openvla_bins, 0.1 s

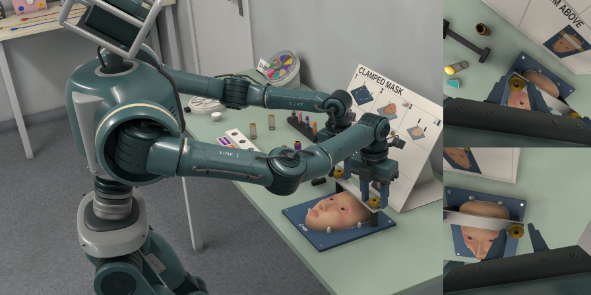R 390 133 1644, 12 88 47, 71 25 -66, 44. L 327 67 1786, 10 87 48, 68 29 -67, 44. Base. Camera 1024, -11 -88 -47

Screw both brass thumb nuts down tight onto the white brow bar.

128 128 128 126 109 118 102 128 128 128 126 108 118 102 128 128 128
